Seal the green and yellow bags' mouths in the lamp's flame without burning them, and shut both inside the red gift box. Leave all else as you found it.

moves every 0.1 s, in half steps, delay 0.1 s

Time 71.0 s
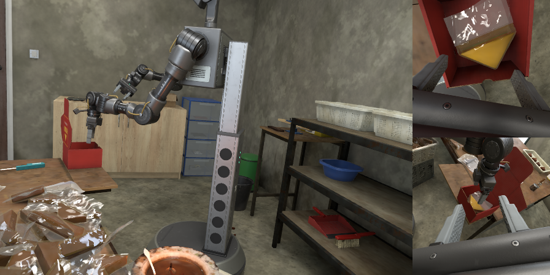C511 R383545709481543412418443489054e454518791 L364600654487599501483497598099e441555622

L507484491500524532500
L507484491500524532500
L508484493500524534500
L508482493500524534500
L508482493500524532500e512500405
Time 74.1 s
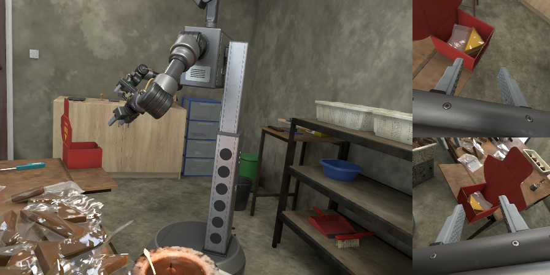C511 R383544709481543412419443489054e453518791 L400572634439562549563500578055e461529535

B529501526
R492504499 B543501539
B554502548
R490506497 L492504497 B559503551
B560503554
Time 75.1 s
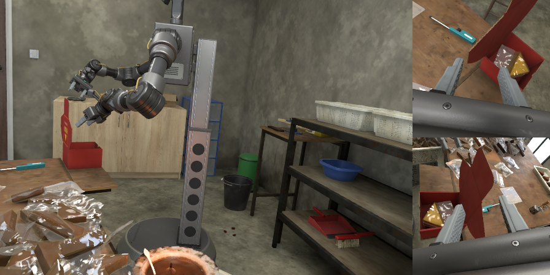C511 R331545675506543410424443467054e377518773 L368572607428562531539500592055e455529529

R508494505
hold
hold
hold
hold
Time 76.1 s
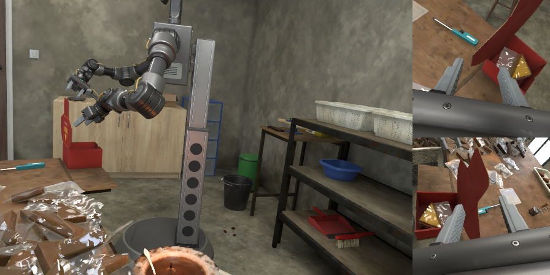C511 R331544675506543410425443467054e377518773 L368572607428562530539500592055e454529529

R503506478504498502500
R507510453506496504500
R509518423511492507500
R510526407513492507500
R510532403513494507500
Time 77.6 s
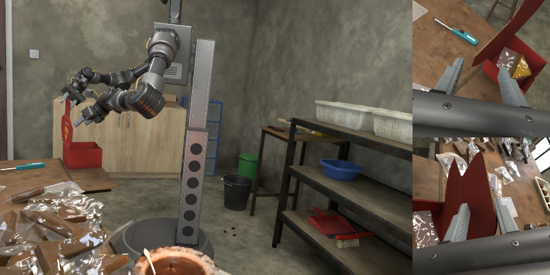C511 R336557644502546411440430462038e375526752 L368572607428562530539500592055e454529529

R508502505485502521497
R508504505486500523500
R508504505484500525500
R508506505484500527497
R511506507482500529500
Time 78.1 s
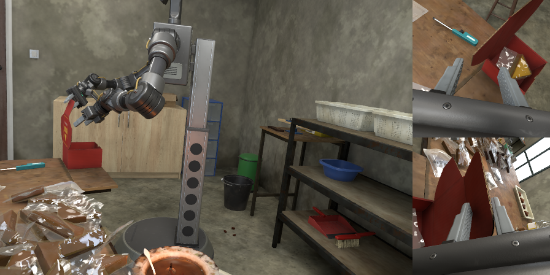C511 R338557645494535406454416472031e382533758 L368572607428562530539500592055e454529529

R511506507482500529500
R511506507482500529500
R513510507482500529500
R515518509484500527500
R519532511487500519500
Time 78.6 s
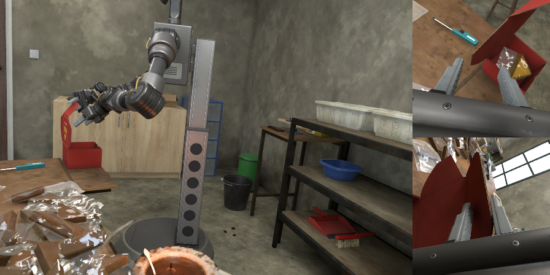C511 R340559647488518402476404485029e391540762 L368572607428562530539500592055e454529529

R521546513493500511503
R521554513
R517556511
R510550505
R504544502
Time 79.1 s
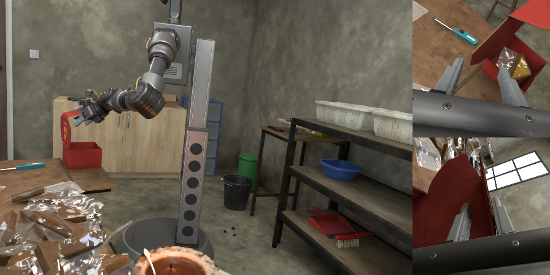C511 R345570650487511402485401491032e398546763 L368572607428562530539500592055e454529529

R500528500
hold
hold
hold
R500478498500500500508
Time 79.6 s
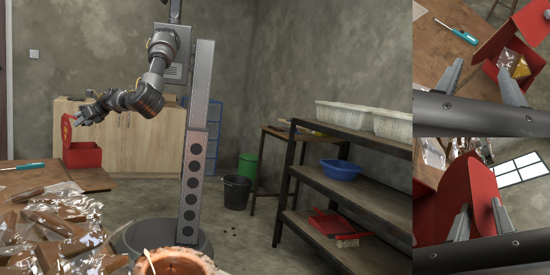C511 R345575650487511402485401491032e398546761 L368572607428562530539500592055e454529529

R498456502502500498518
R500440530504500496500
R502444562505500492514
R502458588507502484500 L500500502
R498474592508506475500 L498500502
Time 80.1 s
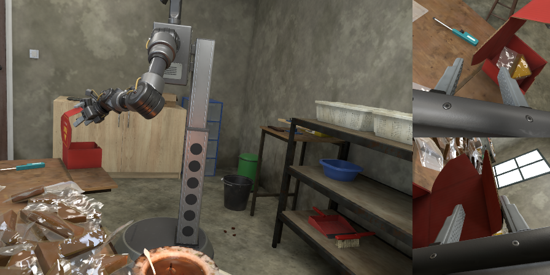C511 R346565658487514402481402488055e399542773 L368572607428562530539500592055e454529529

R488494567510508469500 L496502502
R478506536510512463500 L494504500
R471514514507514461500 L494506500
R470516508507514461500 L494506500
R471516510509514461500 L496504502
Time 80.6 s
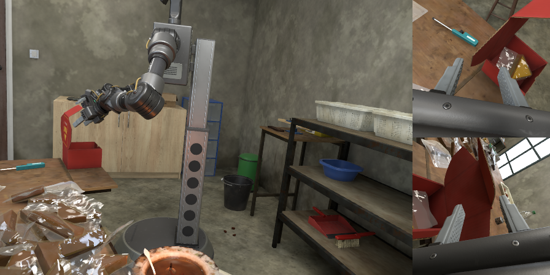C511 R342564669484525404457411484055e399538779 L367572608428562530539500592055e454530530

R473516510509514461500 L496504504
R473514510509516461500 L494504504
R472516508509516461500 L494504502
R473514510509516461500 L494504500
R473516510509514461500 L494504502
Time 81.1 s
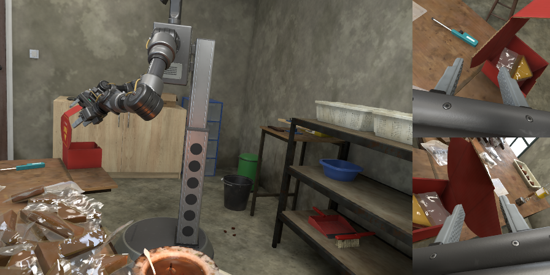C511 R335568672482537409429431486055e395536776 L366574608428562530539500592055e453531531

R475516510510514463500 L494504502
R473516510510514463500 L494504502500502502500
R475516510509514461500 L494504502
R473514510509514461500 L494504502
R475514510509514461500 L494504502
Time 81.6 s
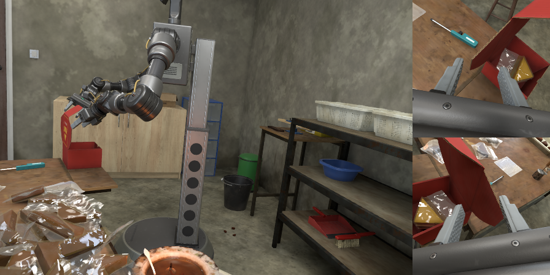C511 R328572674486550414408462493055e386532770 L364575609428562531540500592055e452533532

R475516512509516461500 L496504502
R477516510509516461500 L496504502
R476516506510514463500 L492506505
R479524491508510471500 L481516509
R484532473507508480500 L467528514
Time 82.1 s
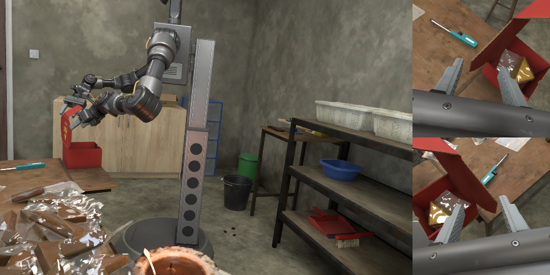C511 R323575677492559419400490502055e380528765 L363576610427562531540500592055e452533533

R491542456503504488500 L455538519
R495544450502504496497 L451542521500498500497
R499534458502510500500 L465534520502490500500
R504522476502518500500 L481522515500482500500
R512510493500526500497 L499510512500474500497
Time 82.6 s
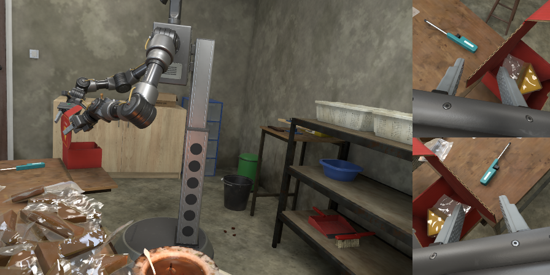C511 R320584667494562421400500508052e376528753 L353584614427561530538500593052e446542541

R514502505500532502500 L509500511500468500500
R515500509500536502497 L515498509500464500497
R513498507498536500500 L513498509500464500500
R512500505498534500497 L513500507500464500497
R514500503500534500500 L511502509500464500500
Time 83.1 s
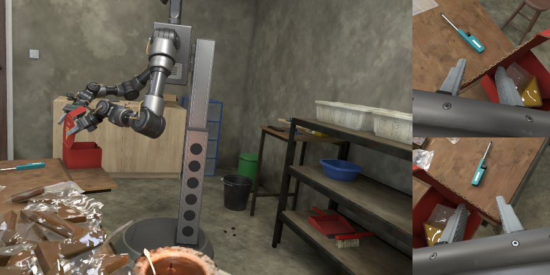C511 R323586667474562426406500533046e388539759 L354585616422561511513500599047e454555560

R514500503500534500497 L511502509498464500497
R516500503500534500500 L511502511498464500500e508534646
R516500501498534500497 L511500513498464500497e503524640
R522500499500532502500 L511500517500466500500e507514642
R545500487500518500497 L511500543498480500497e523504639
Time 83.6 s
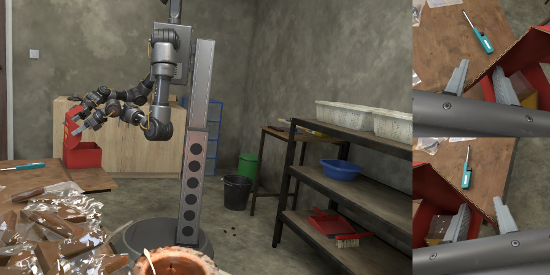C511 R327586669452562437421501561038e403550760 L357585619422561486482499598038e459566600

R569500475500502500500 L511500569498496500500e534494622
R570500467500484500497 L505500576498514500497e527494568
R558500466500474502500 L498500564500524500500
R534500474500474500500 L491500541500526500500
R519500479500480500497 L490500525502520500497
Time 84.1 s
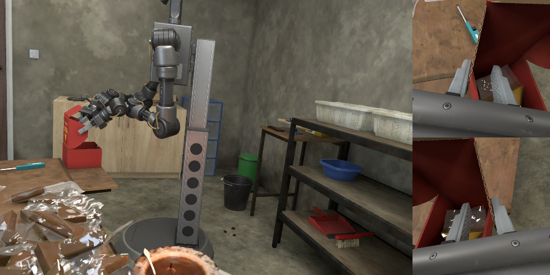C511 R340585663455562435418500557032e407552761 L358585634422562489486500599033e464566613

R507502489500488500500 L495500508500512500500
R500500498500494500497 L498498502500506500497
L500498498
R498500500500500500497 L500498498500500500497
hold
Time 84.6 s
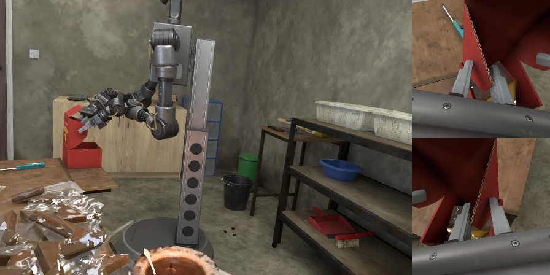C511 R341585661460562432414500551027e405551761 L357585635421562495494500600027e463566610

R502500498500500500497 L500500500500500500497
hold
hold
R506504500494498506500 L504504506499502508497
R512510503491498513500 L509510507493502515500
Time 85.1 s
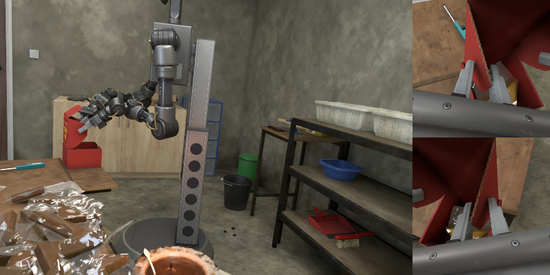C511 R341585662459562433414500551023e406551761 L357585635422562494493501600023e463566610

R518514507485496519500 L515514513487502521500
R520518507484496523500 L517518515486502523500
R520520507482498527500 L517520515484502527500
R520520507484498527500 L517522515484502527500
R520522507484498527500 L515522513484502527500
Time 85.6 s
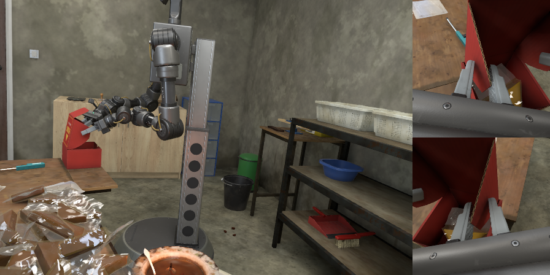C511 R344589664451547426415491551023e418556765 L361588637412547488491509599022e470565607

R518522507484498525500 L515522513484504525500
R518524505484498527500 L515524513484504525500
R516524505484498527500 L513524511484502525500
R516526505484498527500 L511526511484502527500
R514526505484498525500 L511526511484502527500
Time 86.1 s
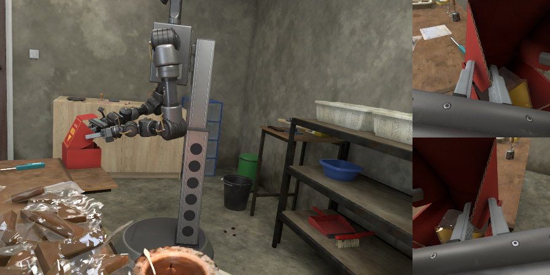C511 R348594666442524422418479554023e429559764 L364594639404524483488521597022e473565608

R514528503484498525500 L509528509484504527500
R512526501484498525500 L509526507484502525500
R510524501488498523497 L507524508485502521500
R508518499491498517517 L505518508489502515518
R506512500495498510500 L502510506493504509500
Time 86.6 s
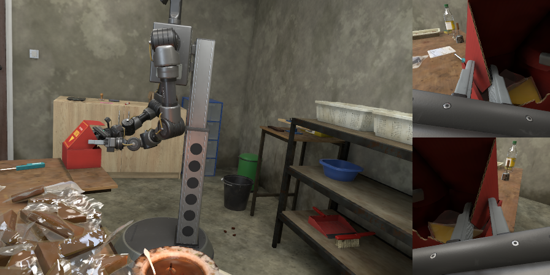C511 R350600667440500420424470557023e433562758 L367600641402500481482530594022e469565615

L500504504
hold
hold
hold
R502498502 L504500500
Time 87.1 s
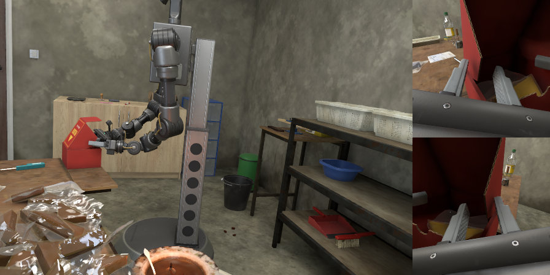C511 R351601667441496420425467557040e432562756 L367601641402496483483533593040e468565617

R513496515502500498500 L520496503502500498500
R524492532504500494500 L541492507504500494500
R538486554505500490500 L565486512505500490500
R546482565507500489500 L579484513507500489500e563488480
R542484559507500491500 L571486509507498491500e555488484
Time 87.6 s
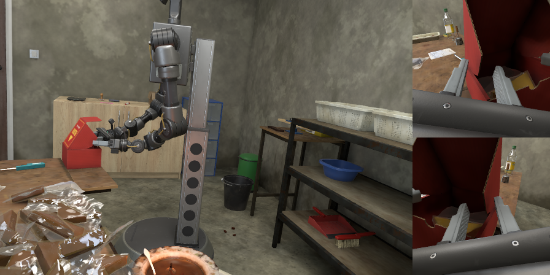C511 R355600673441500420424469557040e437561763 L374600643401500483484531594040e474564615

R531490542504500494500 L551490509506500494500
R513496521502500496500 L526494504502500496500
R505498508
hold
hold
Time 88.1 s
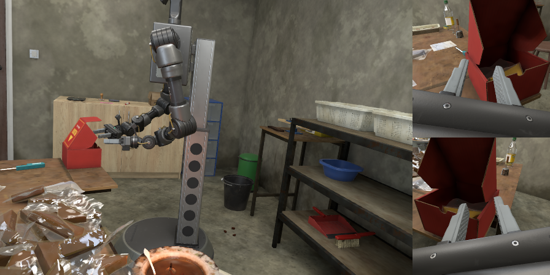C511 R362598682441506420422471556040e443557774 L385597644402506483485529595040e483562612

hold
R500500500
R502496502500498498497 L498498494502502498503
R506490506500496494500 L493494488506508496500
R513480509499494490500e494482532 L488488477509518491504
R519472513497490486496e495476542 L484482467513526489500
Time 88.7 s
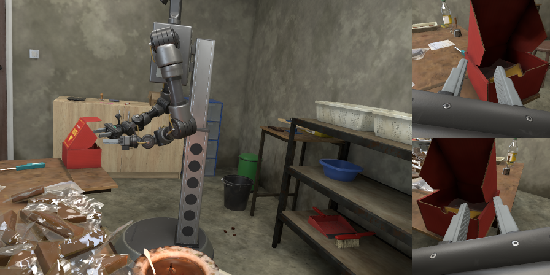C511 R362596683442507419421473555037e443557775 L384597643401508486489527596046e483562609

R523466516497488482492 L481478459515532487505
R525464516497488480500 L481476459517534485500
R527462518497488478496 L481474457517536485504
R525462518497486478500 L481474459517536485500
R525462516497486480495 L479476459519536485504
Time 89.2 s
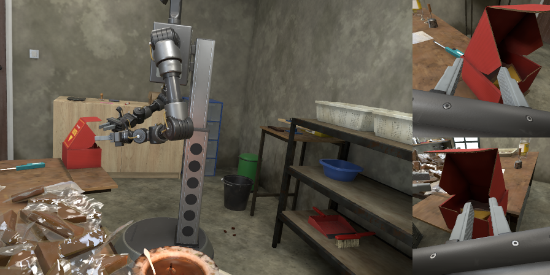C511 R368588686451513414413488547025e442551786 L380591633403519515517514598055e481559579

R521464513497488482500 L477480461521534483500
R520466505497490486497 L474488464525530480503
R516470495499494490500 L470498470527524480500
R513474485500496494500 L468508476531518478500
R509478477 L465516482530514476500
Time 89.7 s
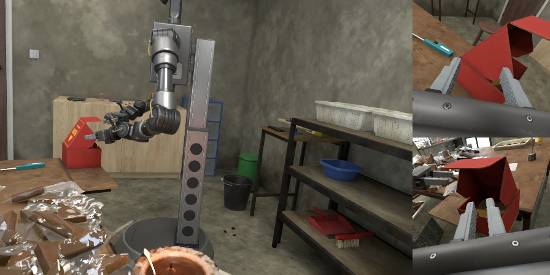C511 R373580688460517410408500540017e441545794 L374588625414528542541490591062e469548550

R506480474500500500495 L465520484532512474504
R506480470 L463522486532510474500
R506480472 L465520486532510474500e448480475
R506480472 L465518486532510474500e449482479
R506480474500500500497 L465518486532510474503
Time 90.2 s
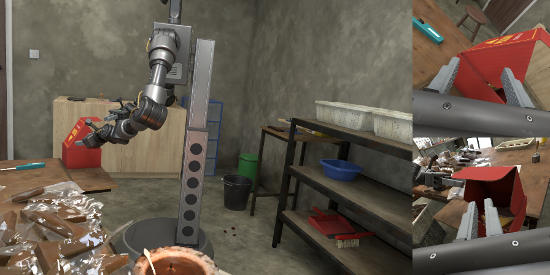C511 R375575681460518410408500540012e440547791 L364593621426532559543455578066e454541540

R506480472 L463520486532510474500
R506482472 L463518486530510476500
R506482472 L463518484532512476500
R506480472 L465518484532512474504
R506480474 L465518484532510474500
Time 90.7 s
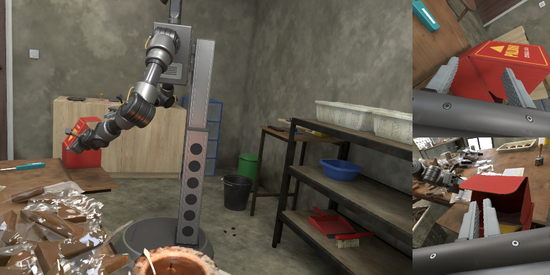C511 R376571674460518410408500540009e440549788 L356598618437529572538430561073e446540540

R506480472498500500492 L463516488530510474500
R506482470 L462516495530510474500
R506486464 L455514519527508478500
R503494458 L448512562517504487500
R499502454 L446508592508502493503
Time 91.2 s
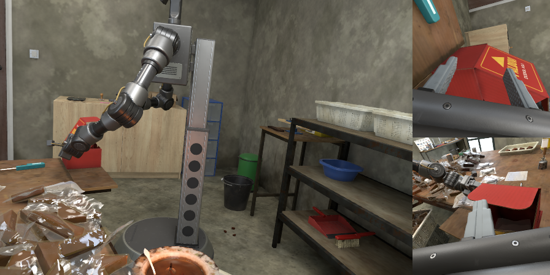C511 R377566666461517410408500540000e439552783 L347602618448521583525411538073e433542546

R497506458 L450506598
R500504468 L465508581496500504500
R501502484 L488508555491502511500
R500504494 L506508530489504515500
R498514498 L513506519489504515500
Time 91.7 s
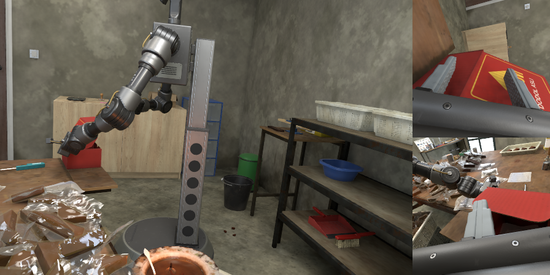C511 R377567659460517410408500540000e438556776 L338603637449521583528412539076e422548560

R496530496 L511506513493502513500
R492546497 L507504508
R490554495
R487556493
R485556489
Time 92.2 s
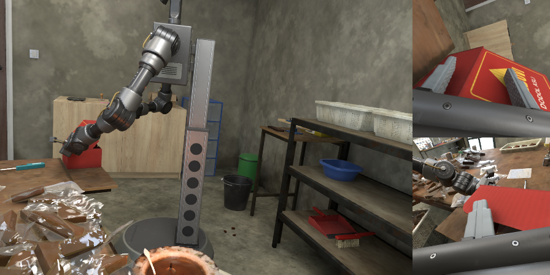C511 R375577658461517410408500540000e438557773 L340604639448521583535416542076e423549561

R481556487 L502500502498502504500
R479552487 L502500502495504508500
R479548487 L504502504493504513500
R483542491502500500500 L506502504491504513500
R492534497 L506504504491504513500
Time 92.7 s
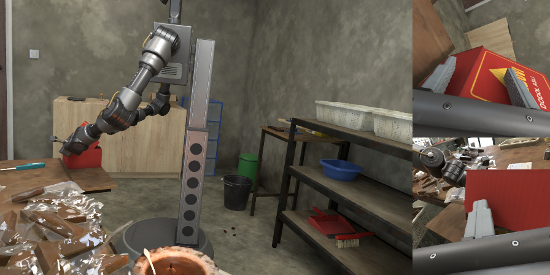C511 R371589655461517410408500540000e436559767 L340604640449520583540420544076e423549561

R500526500 L506504504491504513500
R504522502 L504504504491504513500
R504520504 L506502504493504513500
R504522504 L506504504493504513500
R504520504 L506504504493502513500
